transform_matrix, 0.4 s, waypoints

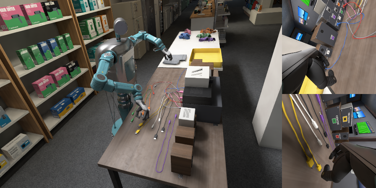R 399 -506 65, -21 -59 -78, 94 -34 1, 12, tips 17 28 107, 18 67 107, 7 43 74. L 428 375 164, 13 24 -96, -89 45 0, 9, tips 18 -30 106, 18 -64 108, 6 -43 74. Base. Camera 789 -1318 830, -34 78 -52, 94 33 -12
right matrix: 0.266 0.941 -0.207 0.399 0.731 -0.337 -0.593 -0.506 -0.628 0.006 -0.778 0.065; gripper: 0.012; thumb: 0.017 0.028 0.107; index: 0.018 0.067 0.107; middle: 0.007 0.043 0.074
left matrix: -0.436 -0.891 0.126 0.428 -0.857 0.453 0.243 0.375 -0.274 -0.002 -0.962 0.164; gripper: 0.009; thumb: 0.018 -0.030 0.106; index: 0.018 -0.064 0.108; middle: 0.006 -0.043 0.074
base: 0.000 0.000 0.000

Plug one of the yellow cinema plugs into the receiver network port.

right matrix: 0.265 0.942 -0.208 0.400 0.732 -0.337 -0.592 -0.506 -0.627 0.004 -0.779 0.063; index: 0.017 0.067 0.107
left matrix: -0.436 -0.891 0.124 0.429 -0.857 0.454 0.245 0.373 -0.274 0.001 -0.962 0.164; thumb: 0.018 -0.029 0.106; index: 0.018 -0.064 0.107
base: -0.011 0.009 0.000
